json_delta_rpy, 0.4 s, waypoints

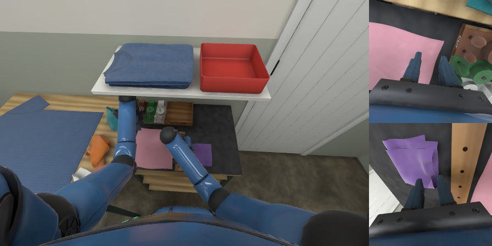R 460 -5 60, 19 -41 -89, 0 91 -41, 30. L 588 296 72, 0 0 -100, 100 0 0, 38. Head 3 54. Camera 103 4 794, 58 3 -81, 5 -100 0

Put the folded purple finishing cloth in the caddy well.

{"right": {"position": {"x": -1.0, "y": -14.4, "z": 3.8}, "rotation": {"roll": 12.6, "pitch": 3.8, "yaw": -0.7}, "grip": 0.42}, "left": {"position": {"x": 0.1, "y": 0.0, "z": -0.1}, "grip": 0.41}, "head": {"pan": 0.1, "tilt": 0.0}}
